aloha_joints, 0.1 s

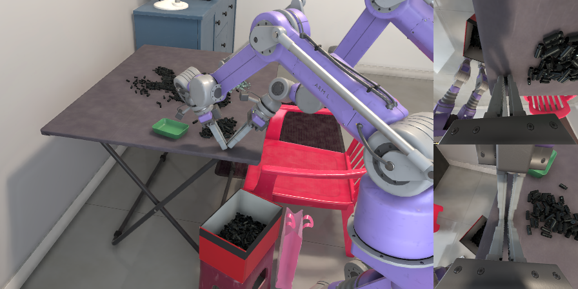R joints -18 52 148 24 55 134, 529 105 684, 34 50 -80, 81 -58 -1, 7. L joints 3 64 124 22 100 -129, 544 126 676, -27 -38 -88, 81 -59 0, 9. Torso joints 286. Camera -298 734 1328, 70 -48 -53, -55 -83 3
[0.060, 1.108, 2.158, 0.385, 1.745, -2.254, 0.11, -0.310, 0.906, 2.584, 0.422, 0.956, 2.334, 0.09, 0.286]

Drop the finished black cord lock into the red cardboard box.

[0.060, 1.108, 2.153, 0.389, 1.751, -2.254, 0.00, -0.313, 0.913, 2.583, 0.416, 0.958, 2.339, 0.00, 0.286]
